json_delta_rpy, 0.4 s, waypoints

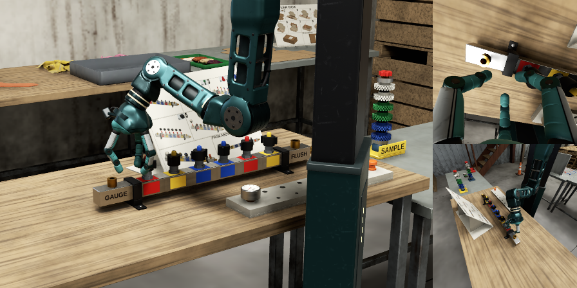R 393 -52 110, 0 -1 -100, -79 -61 1, 50, tips 0 -36 152, 26 15 151, -30 17 152. Base. Camera -281 1443 647, 28 -92 -28, -96 -29 0

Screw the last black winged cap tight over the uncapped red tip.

{"arm": {"position": {"x": -5.5, "y": -33.1, "z": 0.0}, "rotation": {"roll": 0.1, "pitch": -0.1, "yaw": 0.7}, "grip": 0.37, "thumb": {"thumb_x": 0.0, "thumb_y": -0.5, "thumb_z": -0.1}, "index": {"index_x": 5.7, "index_y": 3.8, "index_z": 1.0}, "middle": {"middle_x": 0.0, "middle_y": -0.1, "middle_z": 0.1}}, "base": {"forward": 0.2, "left": 0.0, "turn_left": 0.0}}
